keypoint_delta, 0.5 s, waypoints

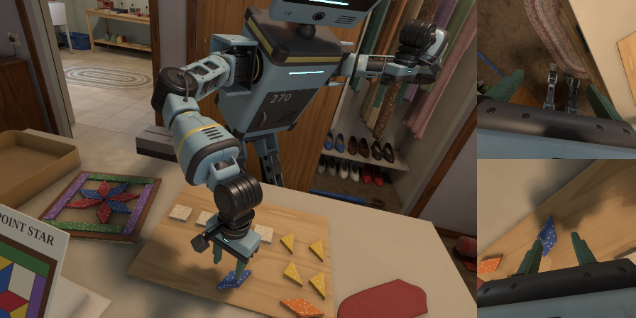R 35 530 390, 0 100 0, -82 0 58, 51. L 526 250 848, 0 100 0, -85 0 -52, 110. Base. Camera 1362, 6 53 85, 99 -11 0

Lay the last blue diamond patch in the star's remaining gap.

R519507492498499499501499502 L500500500 B500500500
